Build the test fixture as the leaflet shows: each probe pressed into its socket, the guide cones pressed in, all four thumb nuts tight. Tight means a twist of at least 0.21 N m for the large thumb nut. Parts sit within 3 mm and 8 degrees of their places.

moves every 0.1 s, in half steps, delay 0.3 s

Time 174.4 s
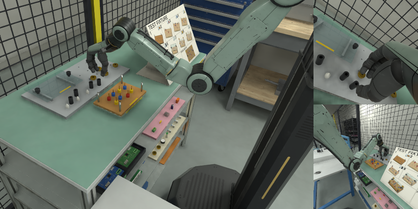C538 R447645486496600503420495560029t520532649i531580650m508580650r487549580e553623451

R500516500500498500500
R502532502
R502538502
R500538500500500502500
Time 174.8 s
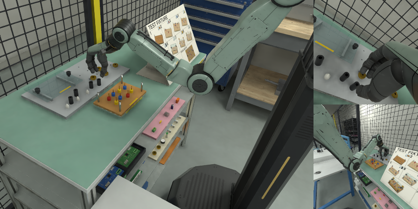C538 R447645486495600503420494560029t520532649i531580650m508580650r487549580e553624451

R500532500
R500522500
R500512500
hold
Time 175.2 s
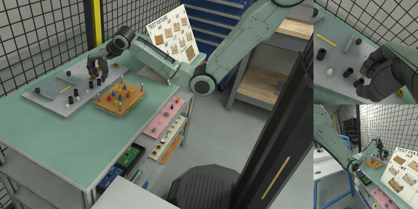C538 R447653486495600503420494559029t520532649i531580650m508580650r487549580e556625451

hold
Rt500503500i500499501m500498500
Rt500506500i500496501m500495500
Ri500495500m500495500
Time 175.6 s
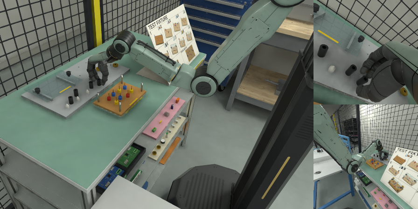C538 R447656486495600504420494559029t520532649i531580650m508580650r487549580e557625450

Rt499506500i500492500m500494500
Rt499506500i500493500m500494500
Rt500506500i500493500m500494500
Rt500506499i500492499m500494499
Rt500502499i500497499m500499499
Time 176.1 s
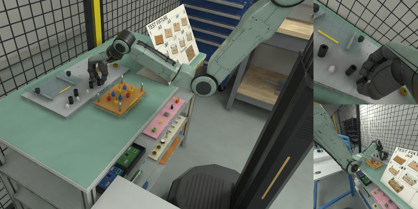C538 R447656486495600504420494559018t520538649i531575650m508574650r487549580e557625450

Rt501508497i499496498m500497498r500500499
Rt502514495i498495497m500495497r500500496
Rt502517494i498492497m500493497
Rt502516495r500500496
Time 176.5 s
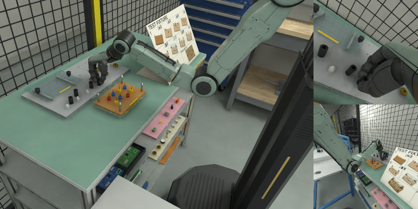C538 R447656486495600504420494559009t519541649i531568651m508569650r487549580e557625450

Rr500500497
Rr500500497
Rr500501497
R502496500
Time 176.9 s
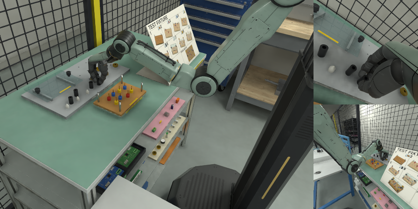C538 R447656486495600504420494559007t520544648i531569650m508570649r487549575e557625450

R502480500r500501497
R505462493
R519456468r500501497
R536458441
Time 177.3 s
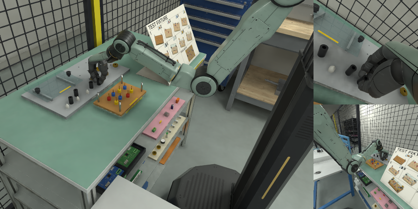C538 R447656486495600504420494559007t520544648i531569650m508570650r487549572e557625450

R549464422
R554468415t501514495r500501499
R554472415
R554474415
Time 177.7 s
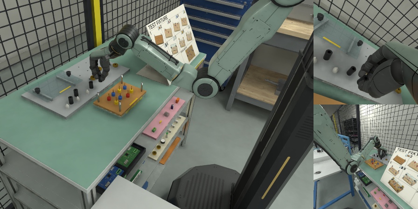C538 R451647480494600504420493559007t520544648i531569650m508570650r487551568e559626448

R555474413
R553474413
R549478420
R543486431
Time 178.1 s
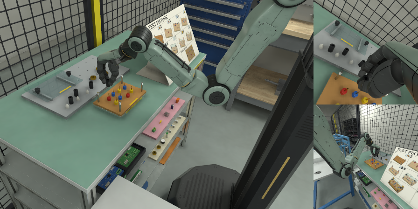C538 R463640461494600504420493559007t519544648i531569650m508570650r487552568e568630442

R530498452
R517510472
R508510488
hold
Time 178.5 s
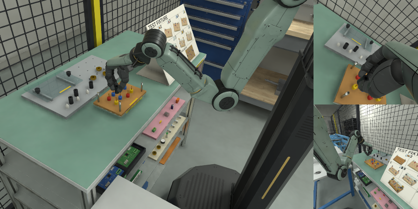C538 R474635443494600504420493559007t519544648i531569650m508570650r487552567e574631437

hold
hold
R502514498
R501528496
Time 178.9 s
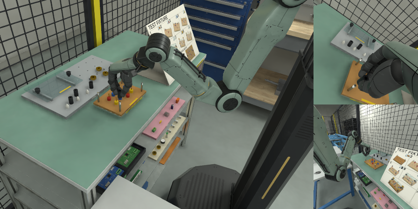C538 R477637440495600504420493559007t519544648i531569650m508570650r487552567e576631437

R501528496500500502500
R502522498
R500518500
R500518500
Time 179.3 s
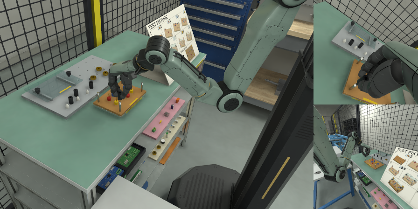C538 R477640439495600504420494559007t519544648i531569650m508570650r487552567e577632437

R500532500
R500538500
R502536500
R502532500
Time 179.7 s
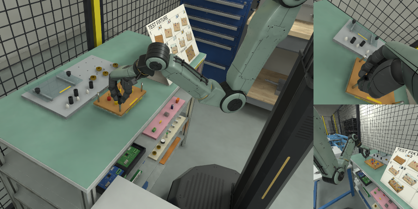C538 R477644439494600504420493559007t519544648i531569650m508569649r487552567e580632437

R500526498
R500518498
R500508500
hold
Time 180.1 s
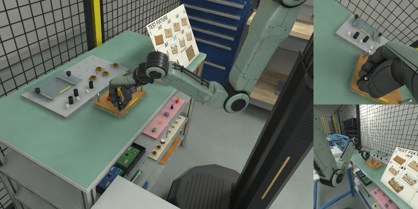C538 R477652439494600504420493559007t519544648i531569650m508570650r487552567e584633438

hold
Rt501507498i499496498m500496498
Rt500499500i500499500m500499500
Ri500501500m500501500
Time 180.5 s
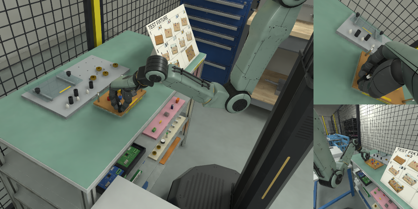C538 R477654439494600504420493559007t519543648i531569650m508570650r487552567e585633438

hold
Rt500499500i500501500m500501500
Ri500501500m500501500
Rt500495500i500505500m500505500r500500501
Rt500492500i500511499m500510499r500498505
Rt500492500m500510499r500497508
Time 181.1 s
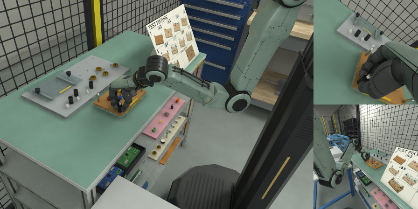C538 R477654439494600504420493559011t519541648i531571650m508571650r487552567e585633438

Ri500505500m500504500r500497508
R500500500r500499506
Rr500500504
hold
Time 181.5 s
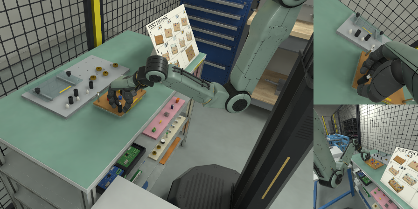C538 R477654439494600504420493559029t519534648i531581649m508581649r487549574e585633438

Ri500499500
Rr500500501
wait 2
R500482500
R498460500
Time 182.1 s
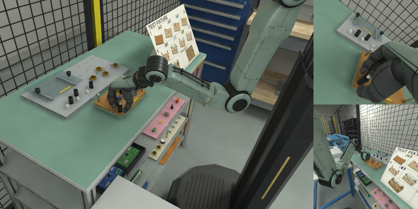C538 R477654439494600504420493559029t519532648i531580650m508580649r487548579e585633438

R490442502
R478438504500504498500
R449456509500510498500
R422480516500516500500
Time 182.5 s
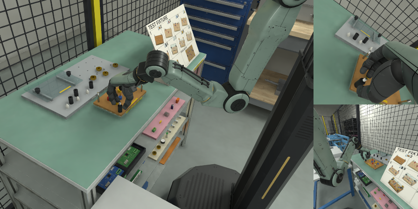C538 R477649439494600504420493559029t519532648i531580650m508580649r487548580e583633438

R410496518500518500500
R406500519502518500500
R408502519502518500500
R408502519500518500500
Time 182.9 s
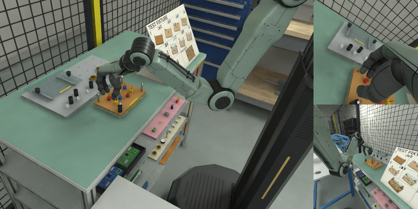C538 R464641442495600504425494566029t519532648i531580650m508580649r487548580e568630436

R408504519500518500500
R410504518500516502500
R420506517500514502500
R435508512500512502500
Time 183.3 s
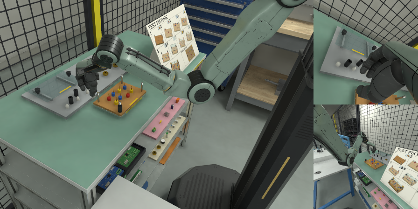C538 R443641446497600505435495576029t519532648i531580650m508580649r487548580e548621434

R459514507500508502500
R480520504500504502500
R494516501
R498504500
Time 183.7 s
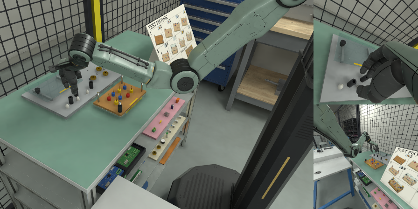C538 R427643449498600505444495582029t519532648i531580650m508580649r487548580e532611433

R500500500500500502500
hold
R500504500
R500516500
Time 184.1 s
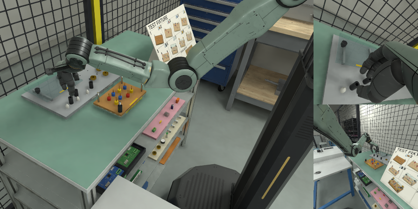C538 R425645450498600505444495583029t519532648i531580650m508580649r487548580e530609433

R502530502500500502500
R500538502
R500538500
R500530500
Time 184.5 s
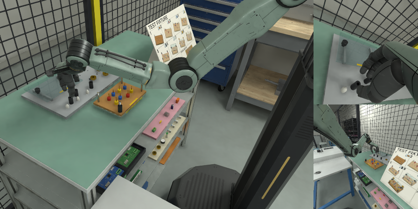C538 R425648450497600505445494583029t519532648i531580650m508580649r487548580e531610433

R500522500
R500512500
hold
hold
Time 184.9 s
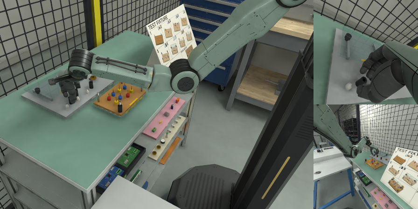C538 R425655450496600505445494583029t519532648i531580650m508580649r487548580e532611433

Rt501501500i500498500m500499500
Rt501504500i500495500m500496500
hold
Rt500504500i500495500m500496500
Rt500503500i500495500m500496500
Rt500503500i500495500m500496500
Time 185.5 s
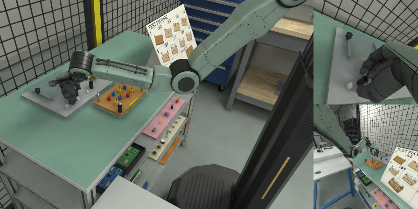C538 R425656450496600505445494583028t519533648i531579650m508580649r487548580e533611434

Rt500503500i500495500m500496500
Rt500503500i500495500m500496500
Rt500503500i500494500m500496500
Rt500499500i499494500m500495500
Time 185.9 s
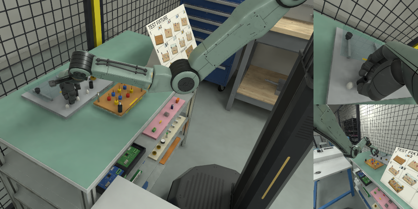C538 R425656450496600505445494583016t520538648i531571650m508574650r487548580e533611434

Rt500503499i499498499m500499499
Rt501509497i499497498m500498498r500500497
Rt501516495i499496497m499496497r500500496
Rt501515496i499494498
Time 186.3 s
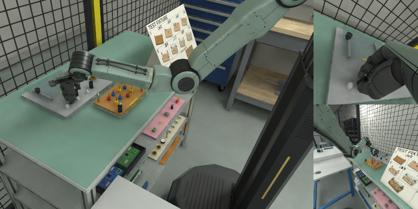C538 R425656450496600505445494583010t520539649i531566651m508569650r487548580e533611434

Ri498493497m500494498r500500496
Rm500494498
Rr500500497
Rr500501497
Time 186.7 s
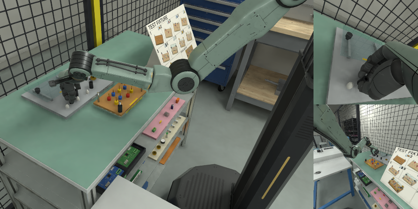C538 R425656450496600505445494583007t520542648i531566650m508569649r487548576e533611434

hold
R502496500r500501497
R502480500
R507464503r500501497
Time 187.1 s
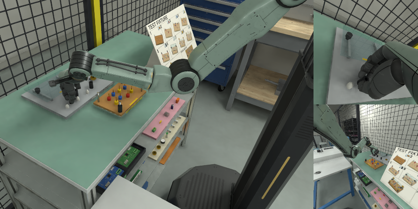C538 R425656450496600505445494583007t520542648i531566650m508569649r487549572e533611434

R533458512
R563464523
R583472532r500501499
R592478536
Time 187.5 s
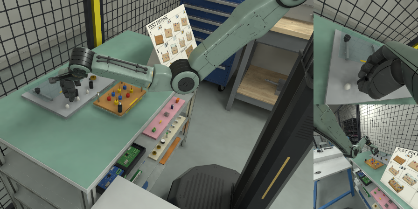C538 R426652450496600505445493583007t520542648i531566650m508569649r487550569e533611434

R596482536500502498500
R596482536
R594482538
R596482538
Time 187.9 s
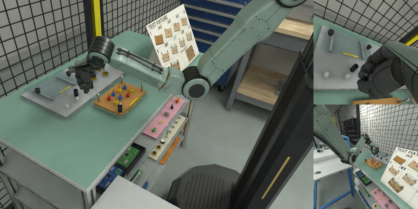C538 R442645456495600505444493583007t520542648i531566650m508569649r487551567e546620437

R596480536
R596480536
R596482538
R594482536
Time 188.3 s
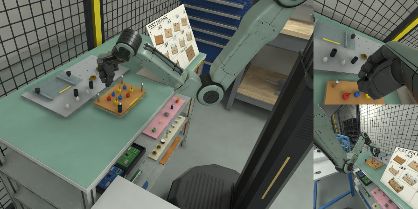C538 R464640464495600505445493583007t520542648i531566650m508569649r487551567e562628440

R585486531
R574490527
R550504519
R526516510
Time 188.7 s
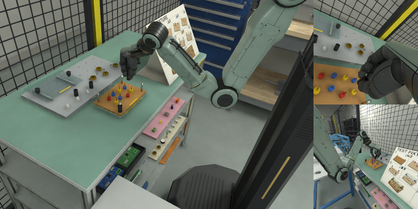C538 R485636472495600505445493583007t520542648i531566650m508569649r487551567e577632442

R511512504
R502504502
hold
hold
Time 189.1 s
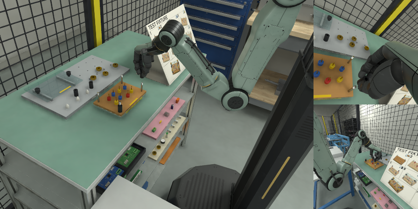C538 R496636476496600505445494583007t520542648i531566650m508569649r487551567e586633442

R498516498502500498500
R495530497501500496500t500512496i499494498m500494497
R497528496
R498520500
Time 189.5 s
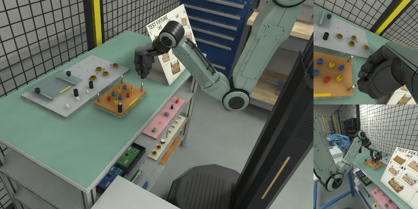C538 R496637477496600505445494583007t520542648i531566650m508569649r487551567e587633442

R500518500500500500500
R502520500
R500528500
R500536500
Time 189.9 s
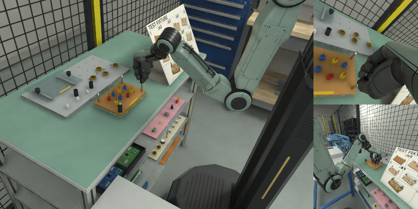C538 R496643476498600506445494583007t520542648i531566650m508569649r487551567e589633441

R500536500
R500532500
R500526500
R500518500
